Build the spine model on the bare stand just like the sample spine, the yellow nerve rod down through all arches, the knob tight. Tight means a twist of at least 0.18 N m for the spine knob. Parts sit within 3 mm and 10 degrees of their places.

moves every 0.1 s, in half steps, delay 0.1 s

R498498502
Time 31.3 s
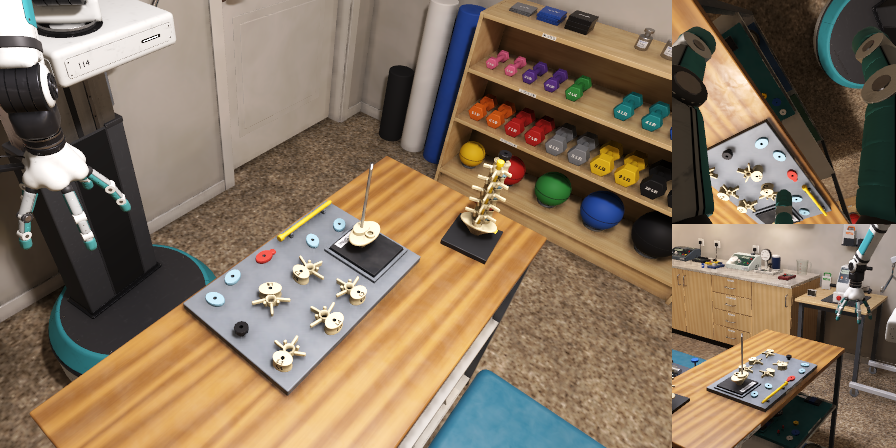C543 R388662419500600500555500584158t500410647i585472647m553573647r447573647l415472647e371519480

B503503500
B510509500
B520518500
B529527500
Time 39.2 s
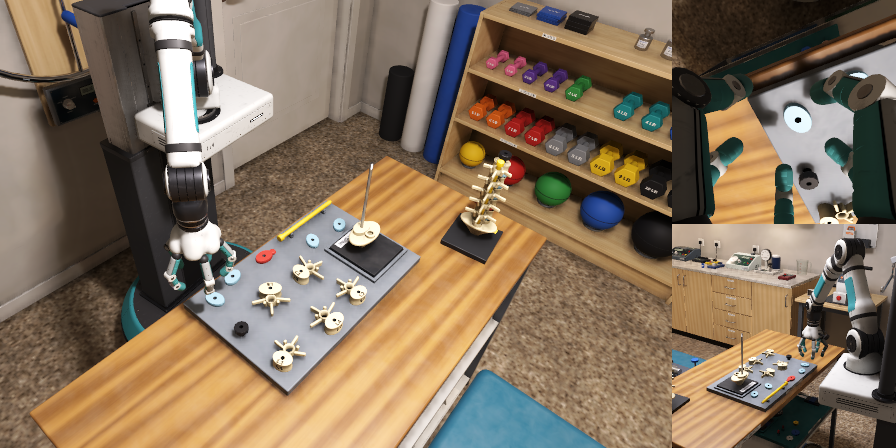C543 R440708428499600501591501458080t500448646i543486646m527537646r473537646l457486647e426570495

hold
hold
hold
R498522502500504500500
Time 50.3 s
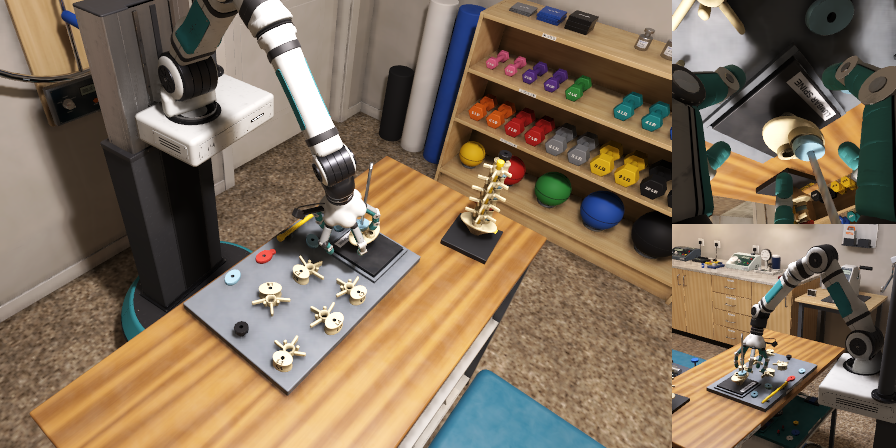C543 R519704462521595524566469568107t500439647i558481647m536550646r464550647l442482647e454576500

R434496467493550509500t500499500i501500500m501501501r499501500l499499500
R433504475491562511500m501501501
R437504479491566513500m500501500
R439504481494566515500
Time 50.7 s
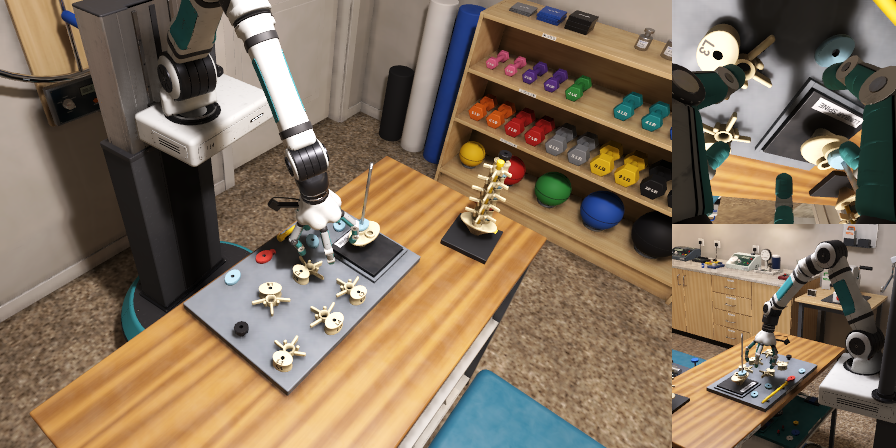C543 R505704455521597511588476541108t500438647i559481647m537551647r464550647l441481647e447572502

R442506482496566517500
R446506482498566516500
R448504484500566516500
R450504485502566516500
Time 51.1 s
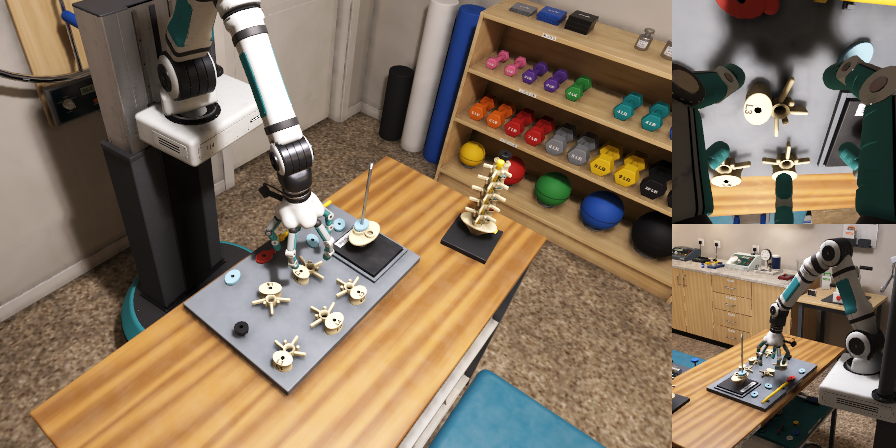C543 R494705450512599501599488495108t500438647i559481647m536551647r464550647l441481647e443569505

R452504485502566516500
R456504485504566516500
R458504483508566515500
R460504482510566513500
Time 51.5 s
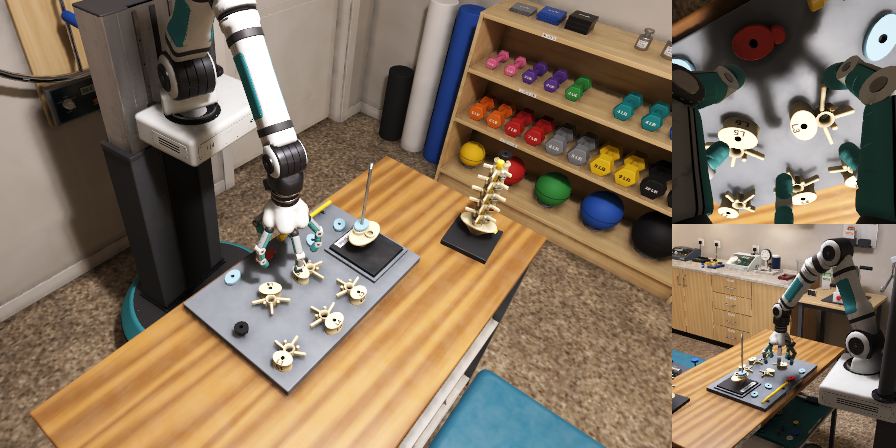C543 R484706447501600500586499449108t500438647i559481647m536551647r464550647l441481647e442569504

R464504480510566513500
R466504480511564511500
R469504477511562509500
R476504481509550507500
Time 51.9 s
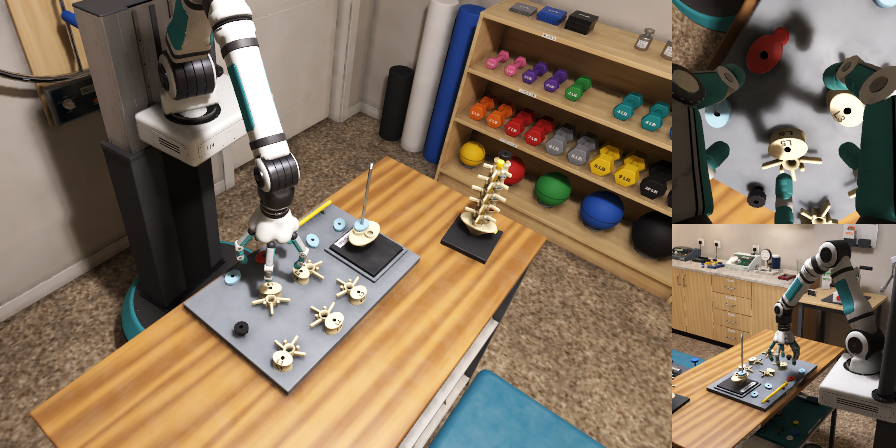C543 R476708443495599510552511415108t500438647i559481647m536551647r464550647l441481647e442572498

R482502486506536503500
R491500493504518502500
hold
hold
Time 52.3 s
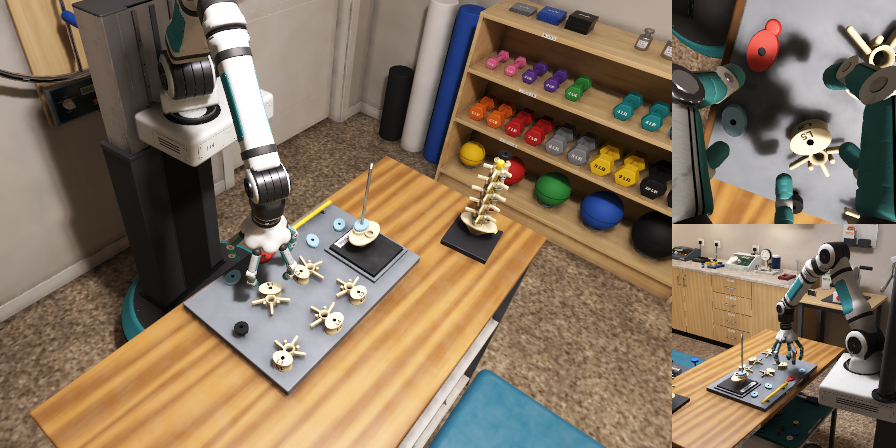C543 R473708440495599515531516406108t500438647i559481647m536551647r464550647l441481647e441574494

R498498502
hold
hold
R498498502
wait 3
R500518500500502500500
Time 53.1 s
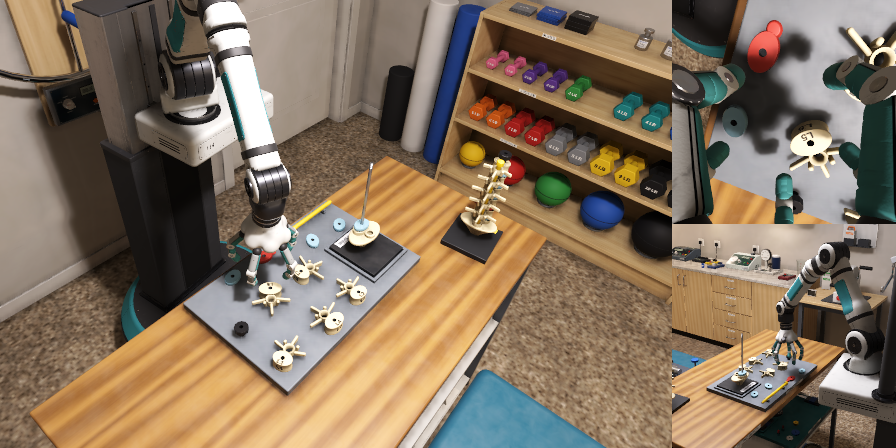C543 R473708441495599515532516407108t500438647i559481647m536551647r464550647l441481647e441574494

R502538498
R502548498
R502542498
R500530500
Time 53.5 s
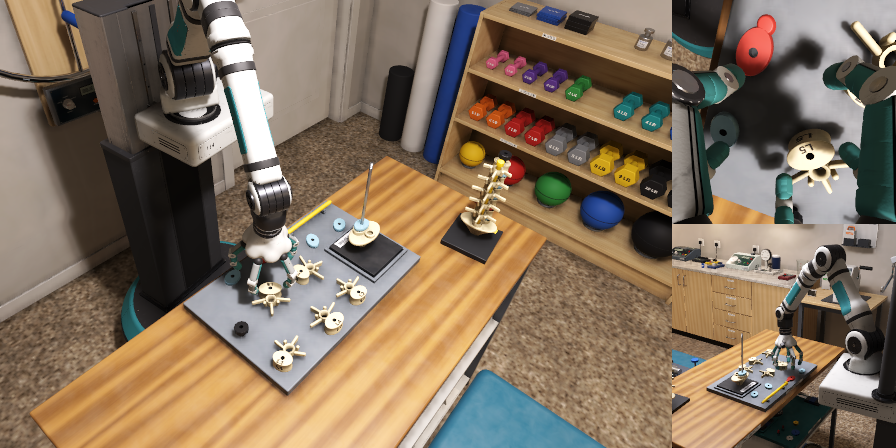C543 R474716440495599516531516406108t500438647i559481647m536551647r464550647l441481647e443577490

R498520502t500501500i499500500m499498500r501499500l501500500
Rt500505500i496501500m497495500r503496500l504502500
Rt500508500i493502500m495493500r505493500l508503500
Rt500511500i490503500m494491500r506491500l510503500
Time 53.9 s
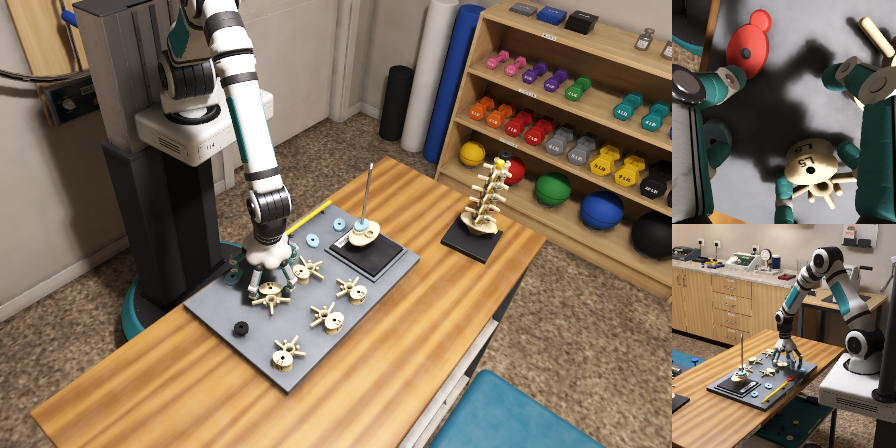C543 R474720440495599515531516406103t500441647i557481647m535548647r465548647l443482647e445580488

Rt500502500i498501500m498497500r501498500l502501500
Rt500505499i492503499m495493499r505493499l508502499
Rt500508499i488504498m492489498r508490498l512504498
Rt500511498i485505497m490487497r510487497l515505497
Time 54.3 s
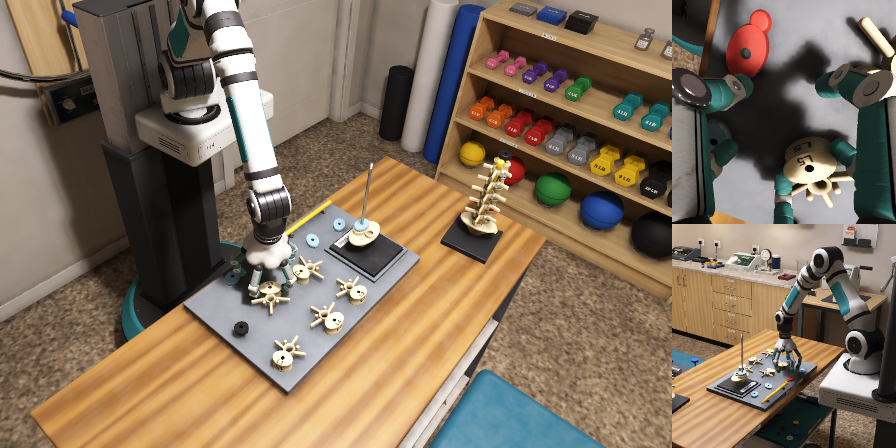C543 R474720440495599515531516406088t500448646i549484647m531541646r468542647l451484647e445580488

hold
Rt500497501i505498501m498504501r502504501l495498501
Rm499507501r501506501
Rm499508501r501507501
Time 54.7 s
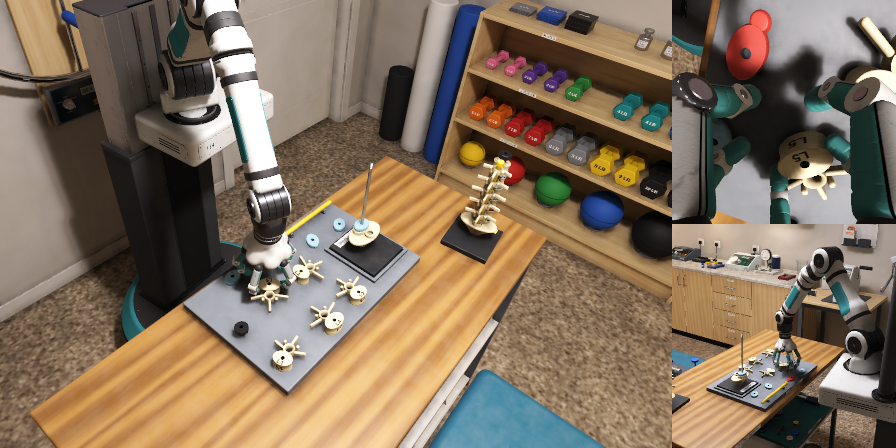C543 R474720440495599515531516406077t500455646i541487645m531536646r469536646l460487645e445580488

Rm497505501r504505501l496499501
hold
Rm496501500r505502500
Rr505500499
